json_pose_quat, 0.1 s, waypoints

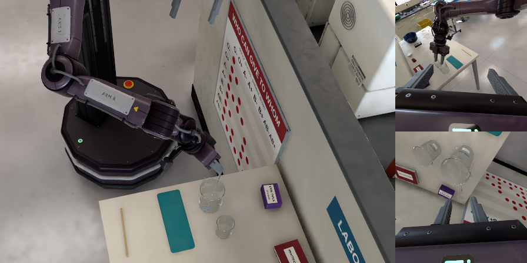R 613 -371 966, 40 27 -87, -88 38 -29, 37. L 383 -118 1194, 18 -88 -44, -95 -5 -30, 110. Camera 856 -1054 2200, -22 51 -83, 87 50 7
{"right": {"position": [0.613, -0.371, 0.966], "rotation": [0.250, -0.556, 0.793, -0.006], "gripper": 0.037}, "left": {"position": [0.383, -0.118, 1.194], "rotation": [0.259, 0.557, -0.639, 0.463], "gripper": 0.110}}

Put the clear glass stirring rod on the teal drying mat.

{"right": {"position": [0.614, -0.370, 0.964], "rotation": [0.249, -0.547, 0.799, -0.007]}, "left": {"position": [0.382, -0.118, 1.194], "rotation": [0.259, 0.556, -0.639, 0.464]}}
